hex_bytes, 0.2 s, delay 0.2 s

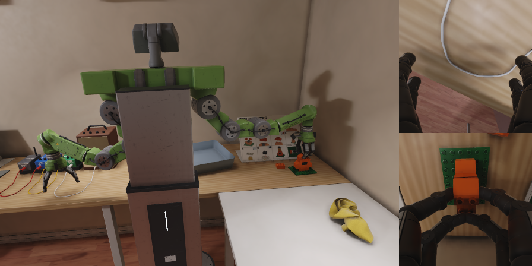R 589 569 1171, 5 100 2, -13 -1 99, 24, tips 19 -19 146, 18 21 146, -18 5 140, -18 -5 141. L -750 608 1011, 0 100 0, 82 0 58, 126, tips 18 74 147, 18 -74 147, -18 -74 147, -18 74 147. Base. Camera 673, -1 33 94, 100 4 0

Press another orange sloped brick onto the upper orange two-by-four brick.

8067FE82F800800800ECF800800800800800800800800800800800800800800800800800800000800800800800800800800800800800800800800800800
